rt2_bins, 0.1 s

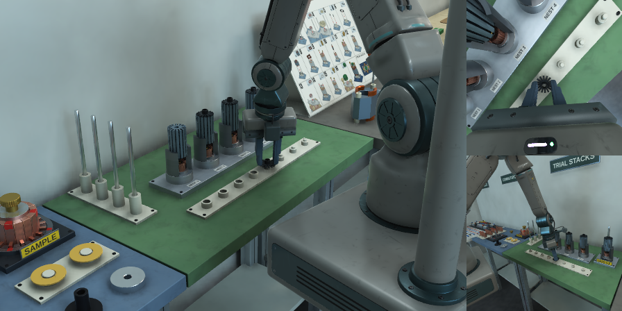R 497 -95 811, 15 -10 -98, -55 -84 0, 26. Camera -406 765 1407, 69 -58 -43, -65 -76 -1

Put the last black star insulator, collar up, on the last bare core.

0 128 128 128 128 128 128 195
